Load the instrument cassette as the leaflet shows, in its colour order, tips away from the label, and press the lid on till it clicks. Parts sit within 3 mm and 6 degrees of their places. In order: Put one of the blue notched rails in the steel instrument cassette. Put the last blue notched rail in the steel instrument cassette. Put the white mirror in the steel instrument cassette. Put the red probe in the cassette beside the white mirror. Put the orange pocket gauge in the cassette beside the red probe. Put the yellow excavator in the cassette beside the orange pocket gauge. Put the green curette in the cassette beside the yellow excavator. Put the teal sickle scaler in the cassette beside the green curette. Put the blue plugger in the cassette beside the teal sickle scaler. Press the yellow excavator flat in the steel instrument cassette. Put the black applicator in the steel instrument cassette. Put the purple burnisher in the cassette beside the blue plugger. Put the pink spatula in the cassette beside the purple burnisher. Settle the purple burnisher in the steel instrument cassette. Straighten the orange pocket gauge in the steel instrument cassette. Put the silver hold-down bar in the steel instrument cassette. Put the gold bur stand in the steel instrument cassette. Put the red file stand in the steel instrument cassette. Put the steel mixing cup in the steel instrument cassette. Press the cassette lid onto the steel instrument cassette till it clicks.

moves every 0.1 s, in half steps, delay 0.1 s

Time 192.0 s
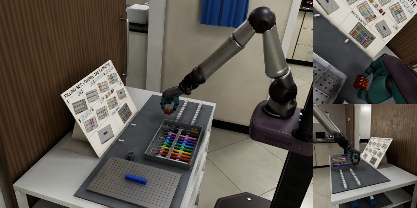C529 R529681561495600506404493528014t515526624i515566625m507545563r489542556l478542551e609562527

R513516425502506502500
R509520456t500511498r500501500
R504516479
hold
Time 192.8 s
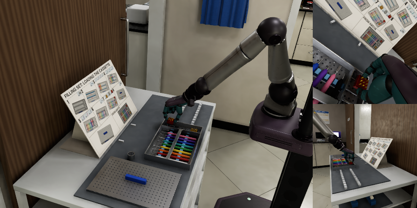C529 R531684548493599508406491532015t515526624i515566625m507545563r490543556l478542551e611566512

hold
hold
hold
R502500502
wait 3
R504512499502500510500
R506522499505500517500
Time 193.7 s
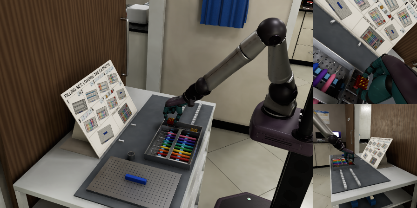C529 R531684549493599508406491532015t515526624i515566625m507545563r490543556l478542551e610567511

R506528497508498521500
R504524499507498517500
R504518501
R505514503501500506500
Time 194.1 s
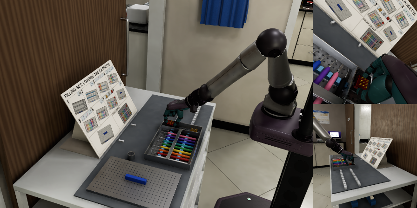C529 R531689548483598511407480530015t515526624i515566625m507545563r490543556l478542551e607576499

R504506497
R505504495
R506502497494500499500
R504502501490500500500
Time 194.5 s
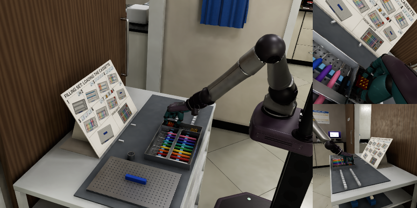C529 R531690548481598511407479530015t515526624i515566625m507545563r490543556l478542551e606577498

R503500504490500500500
hold
hold
hold
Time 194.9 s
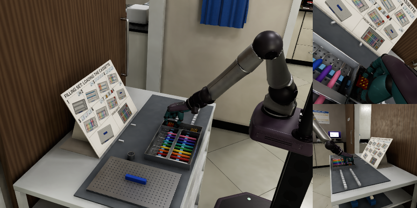C529 R531690548481598507407480531014t514526624i515566626m507545563r490543556l478542551e605575502

Rt500508498i501491498
Rt500503499i500497499
Rt500499500i500501500
Rt500497500i500503500
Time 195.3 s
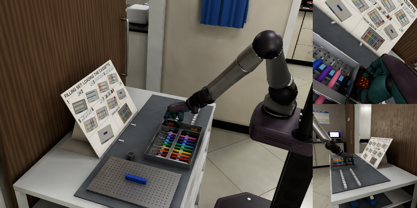C529 R531690548481598507407480531015t514526624i515567626m507545563r490543556l478542551e605575502

Rt500496500i500504500
hold
Rt500499500
Rm500499504r500498503l501498502
